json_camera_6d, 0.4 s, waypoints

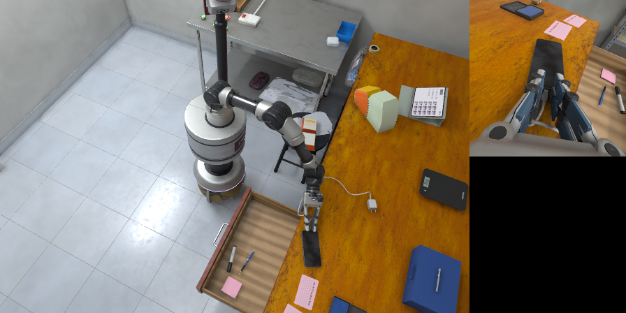R 354 326 1499, -7 100 -1, -100 -7 7, 18. Camera 2299, 0 -52 -85
{"arm": {"position": [0.354, 0.326, 1.499], "rotation": [-0.064, -0.013, -0.998, -0.995, -0.072, 0.065], "gripper": 0.018}}

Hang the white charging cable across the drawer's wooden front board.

{"arm": {"position": [0.354, 0.326, 1.501], "rotation": [-0.056, -0.133, -0.990, -0.995, -0.081, 0.067], "gripper": 0.018}}
